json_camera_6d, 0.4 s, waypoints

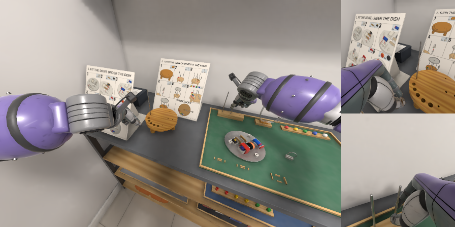R 333 -40 592, -17 48 86, 91 -26 32, 4, tips 14 33 124, 15 61 125, 6 43 74, -10 40 66. L -129 34 447, 42 50 76, 55 53 -65, 0, tips 15 -38 124, 16 -55 125, 6 -43 74, -10 -40 66. Base. Head 0 39. Camera 426, 0 -78 -63
{"right": {"position": [0.333, -0.040, 0.592], "rotation": [-0.374, -0.839, 0.396, 0.912, -0.256, 0.320], "gripper": 0.004, "thumb": [0.014, 0.033, 0.124], "index": [0.015, 0.061, 0.125], "middle": [0.006, 0.043, 0.074], "ring": [-0.010, 0.040, 0.066]}, "left": {"position": [-0.129, 0.034, 0.447], "rotation": [0.725, -0.687, 0.057, 0.550, 0.527, -0.648], "gripper": 0.000, "thumb": [0.015, -0.038, 0.124], "index": [0.016, -0.055, 0.125], "middle": [0.006, -0.043, 0.074], "ring": [-0.010, -0.040, 0.066]}, "base": [0.000, 0.000, 0.000], "head": [-0.001, 0.681]}

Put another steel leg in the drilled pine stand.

{"right": {"position": [0.333, -0.040, 0.592], "rotation": [-0.374, -0.839, 0.396, 0.912, -0.256, 0.320], "gripper": 0.000, "thumb": [0.015, 0.039, 0.124], "index": [0.016, 0.054, 0.126], "middle": [0.007, 0.044, 0.074], "ring": [-0.010, 0.041, 0.066]}, "left": {"position": [-0.129, 0.034, 0.447], "rotation": [0.729, -0.683, 0.047, 0.540, 0.532, -0.653], "gripper": 0.000, "thumb": [0.015, -0.038, 0.124], "index": [0.016, -0.056, 0.125], "middle": [0.006, -0.044, 0.074], "ring": [-0.010, -0.040, 0.066]}, "base": [0.000, 0.000, 0.000], "head": [0.001, 0.681]}
